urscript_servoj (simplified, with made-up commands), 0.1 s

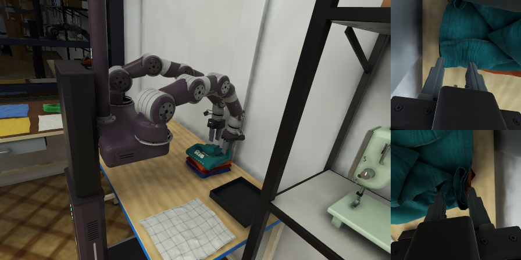R joints -13 75 3 59 5 46 -80, 570 -59 111, -4 6 -100, 100 -2 -4, 36. L joints -12 63 27 41 4 50 -81, 575 66 125, -2 -5 -100, -100 1 2, 36. Torso joints 840. Base. Camera -246 -832 711, 55 73 -41, 82 -56 11
right: servoj([-0.2239, 1.3036, 0.0451, 1.0234, 0.0880, 0.7953, -1.3925])
right: rq_move(156)
left: servoj([-0.2122, 1.1058, 0.4649, 0.7071, 0.0730, 0.8754, -1.4198])
left: rq_move(158)
set_torso([0.840])
set_base([0.000, 0.000, 0.0000])

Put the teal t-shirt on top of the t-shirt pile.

right: servoj([-0.2226, 1.2182, 0.1070, 1.0237, 0.0857, 0.8185, -1.3909])
left: servoj([-0.2100, 1.0658, 0.4046, 0.8070, 0.0730, 0.8760, -1.4220])
set_torso([0.836])
